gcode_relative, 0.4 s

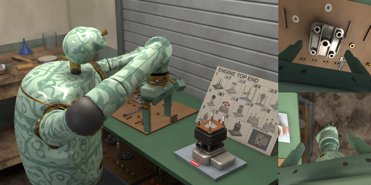R 399 -231 346, 0 0 -100, -44 -90 0, 110. L 254 679 72, 1 -1 -100, 70 -72 1, 110. Base. Camera 470 -1203 833, -12 92 -38, 99 12 -3

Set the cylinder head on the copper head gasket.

T2 G91 G1 X2.0 Y0.7 Z-32.1 A0.3 B-0.3 C-0.5 S109.7
